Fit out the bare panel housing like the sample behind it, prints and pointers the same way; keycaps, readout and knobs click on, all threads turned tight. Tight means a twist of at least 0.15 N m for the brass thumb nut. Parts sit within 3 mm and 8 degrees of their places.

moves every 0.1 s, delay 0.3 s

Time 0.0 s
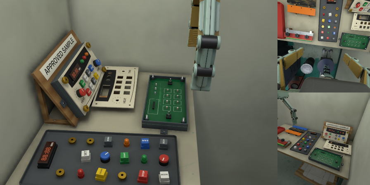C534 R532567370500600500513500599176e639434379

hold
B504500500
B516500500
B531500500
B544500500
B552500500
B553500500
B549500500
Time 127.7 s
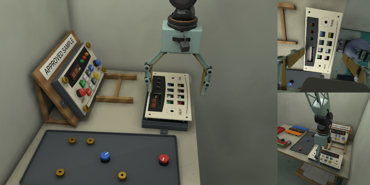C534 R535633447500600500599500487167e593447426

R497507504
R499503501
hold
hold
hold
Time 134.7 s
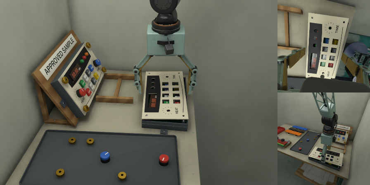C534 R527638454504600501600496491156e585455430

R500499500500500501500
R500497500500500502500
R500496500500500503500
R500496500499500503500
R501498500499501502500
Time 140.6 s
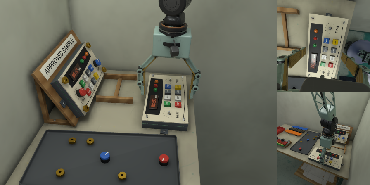C534 R529639453498600499599502486161e587453431

R500492501
hold
hold
hold
R493500493500495500460
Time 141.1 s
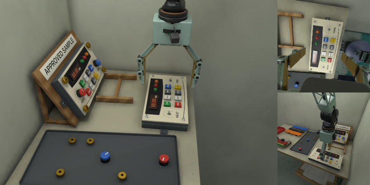C534 R529629453500600500599500486161e593448428

R484500485500488500460
R472500476500480500460
R464500469500474500460
R458500463500470500460
R455501460500467500460
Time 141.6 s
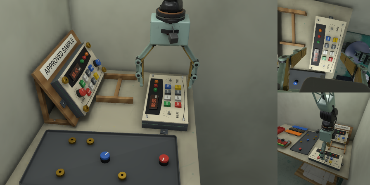C534 R526628450500600500600500494148e591449426

R454500460499466501460
R454500460499466501460
R454500460499467502460
R453501459499466502472
R453501460499466502500
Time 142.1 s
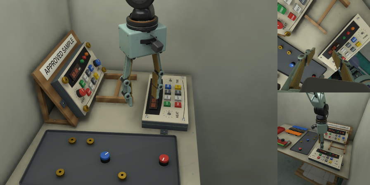C534 R503628432502600501588498548076e579456415

R454501460499467502500
R457503462499468502500
R461506466499471502500
R471515476498477502500
R482521486498484502500
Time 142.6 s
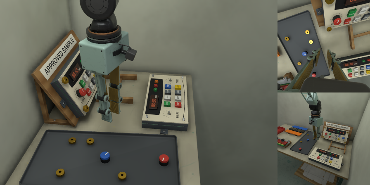C534 R479628411502600501543498590034e567467402

R492520495499491502500
R498514498
R501506501
hold
hold
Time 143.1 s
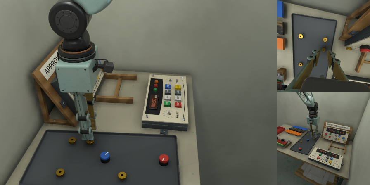C534 R465636400502600501506499600034e557479396

hold
R499507500
R499513500
R500516500
R501512500
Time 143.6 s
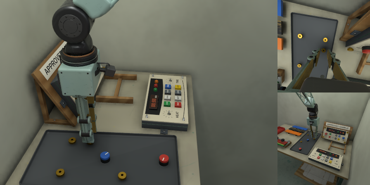C534 R466637400500600500506500600034e557479396

R500507500
R500503500
R500501500
hold
hold
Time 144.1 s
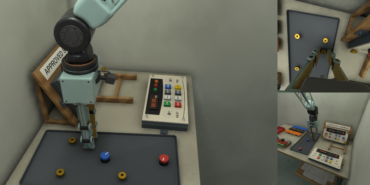C534 R465644400500600500506500600034e555482396

R500499499500500500477
hold
R500500500
hold
hold
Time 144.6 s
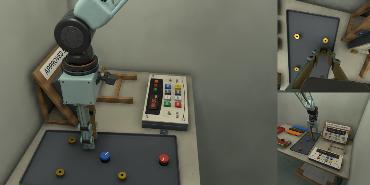C534 R465644400500600500506500600034e555482396

hold
R500495500
R500486500
R503472502500497500500
R509461505500491500500
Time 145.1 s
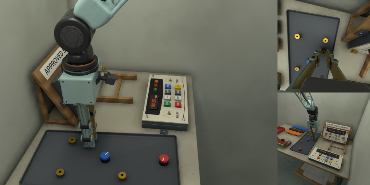C534 R465644400500600500506500600021e555482396

R523464512500487499500
R540479521500484499500
R552494527500483499500
R557498530500483498500
R555499528500483497500
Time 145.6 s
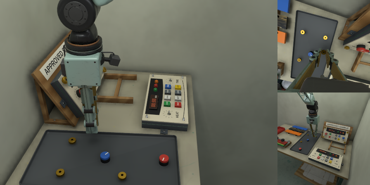C534 R470629402499600500495499600021e563471397

R550500527500484497500
R543502523501487497500
R536505519501491497500
R524508513501494498500
R513509507
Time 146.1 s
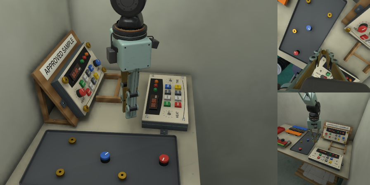C534 R498628416498600499465500594021e578456406

R505507502
hold
hold
hold
hold
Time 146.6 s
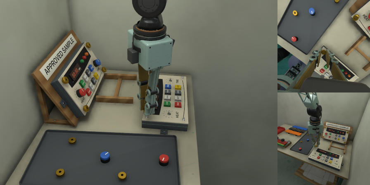C534 R509631422499600500455500590021e581453409

R500504500
R500507500
R500508500
R500506500
R500505500
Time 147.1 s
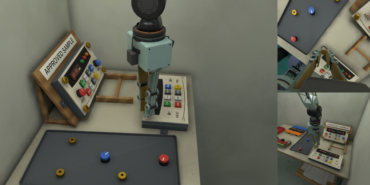C534 R509632422500600500456500590021e581454409

R499505500500503500500
R499503500500516500500
R499502500500531500500
R499502500500539500500
R499502500500538500500
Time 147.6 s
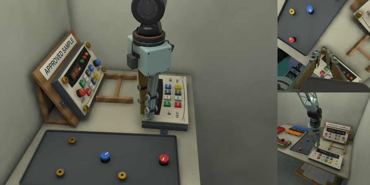C534 R509635422500600500459500591021e579456410

R499502500500524501500
R499502500500509501500
hold
hold
R499502500500500500510
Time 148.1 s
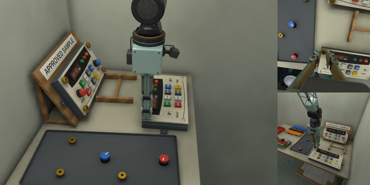C534 R509635422500600500513500599021e579456410

R499502500500500500504
hold
hold
hold
hold
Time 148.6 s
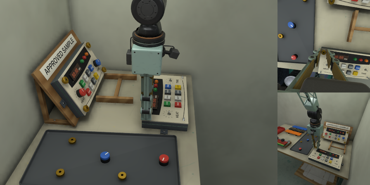C534 R509635422500600500513500599032e579456410

R499500500
R491500504
R484500506
R486500501
R497500493
R519500490
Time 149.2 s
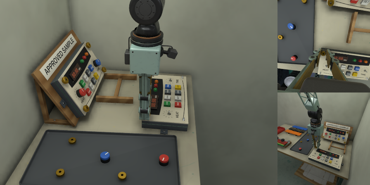C534 R507635423500600500513500599026e578456410

R535500493
R531499500
R511499506
R483500510
R465501507
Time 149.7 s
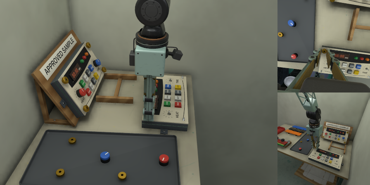C534 R513635421499600500513500599026e579455409

R470501500
R490501493
R518500490
R534499494
R530499499
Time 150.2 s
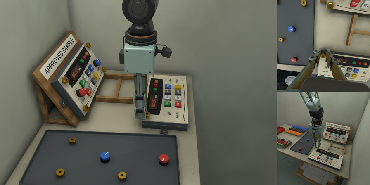C534 R504635422501600499513501599026e576458411

R511500507
R484500510
R466501507
R469501500
R489501493
